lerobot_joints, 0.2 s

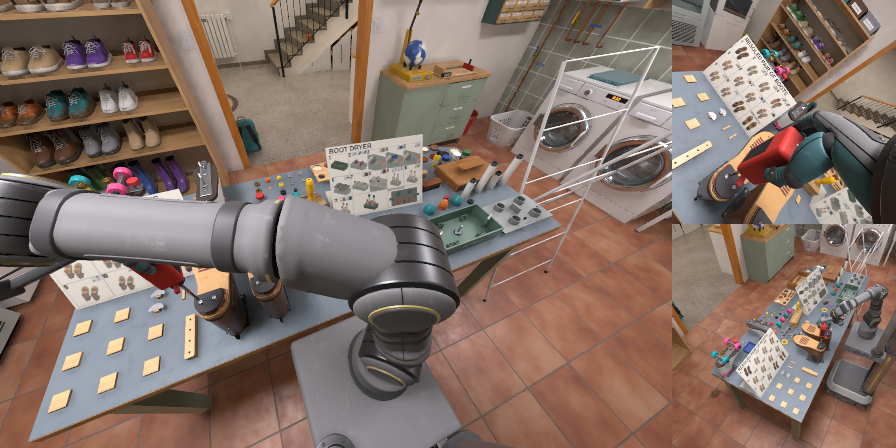R joints -45 3 20 85 -31 71 58, 315 353 413, -1 0 -100, 98 20 -1, 36, tips 11 15 104, 17 64 105, 3 64 106. Torso joints 573. Base. Head -22 50. Camera 11 131 741, 60 -24 -77, -37 -93 0
{"j1.pos": -44.9, "j2.pos": 2.6, "j3.pos": 19.6, "j4.pos": 85.0, "j5.pos": -30.8, "j6.pos": 71.0, "j7.pos": 57.6, "grip.pos": 45, "thumb_x.pos": 11.3, "thumb_y.pos": 15.0, "thumb_z.pos": 104.3, "index_x.pos": 17.4, "index_y.pos": 63.6, "index_z.pos": 105.4, "middle_x.pos": 2.9, "middle_y.pos": 63.9, "middle_z.pos": 105.6, "t1.pos": 573.5, "forward.pos": 0.0, "left.pos": 0.0, "turn_left.pos": 0.0, "pan.pos": -21.9, "tilt.pos": 50.0}

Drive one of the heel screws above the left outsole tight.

{"j1.pos": -44.9, "j2.pos": 2.6, "j3.pos": 19.6, "j4.pos": 84.9, "j5.pos": -30.8, "j6.pos": 71.1, "j7.pos": 57.5, "grip.pos": 26, "thumb_x.pos": 12.9, "thumb_y.pos": 41.9, "thumb_z.pos": 96.4, "index_x.pos": 16.9, "index_y.pos": 47.5, "index_z.pos": 101.1, "middle_x.pos": 3.5, "middle_y.pos": 52.0, "middle_z.pos": 102.0, "t1.pos": 573.6, "forward.pos": 0.0, "left.pos": -0.1, "turn_left.pos": 0.0, "pan.pos": -21.9, "tilt.pos": 49.9}
